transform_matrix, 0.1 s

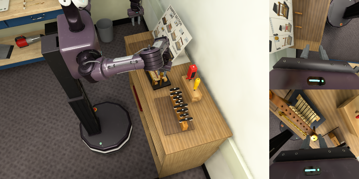R 502 -105 155, 0 0 -100, 82 -57 0, 30. L 447 335 260, 0 0 -100, -100 -6 0, 33. Base. Camera 149 -869 1229, 11 54 -83, 96 -26 -4
right matrix: 0.574 0.819 -0.002 0.502 0.819 -0.574 -0.003 -0.105 -0.003 0.000 -1.000 0.155; gripper: 0.030
left matrix: 0.062 -0.998 -0.001 0.447 -0.998 -0.062 0.000 0.335 0.000 0.001 -1.000 0.260; gripper: 0.033
base: 0.000 0.000 0.000

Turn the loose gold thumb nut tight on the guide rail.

right matrix: 0.134 0.991 -0.001 0.502 0.991 -0.134 -0.004 -0.106 -0.005 0.000 -1.000 0.155
left matrix: 0.062 -0.998 -0.001 0.447 -0.998 -0.062 0.002 0.334 -0.002 0.001 -1.000 0.260
